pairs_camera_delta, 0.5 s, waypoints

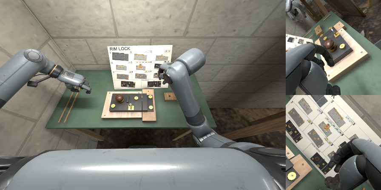R 112 -85 534, 0 54 84, -27 -81 52, 19, tips 17 29 123, 25 65 125, 6 64 124, -13 40 66. L -337 -18 542, -1 55 83, -100 0 -1, 27, tips 17 -16 108, 27 -76 109, 6 -43 75, -13 -40 66. Base. Camera 1454, 0 -55 -84

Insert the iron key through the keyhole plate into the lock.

done
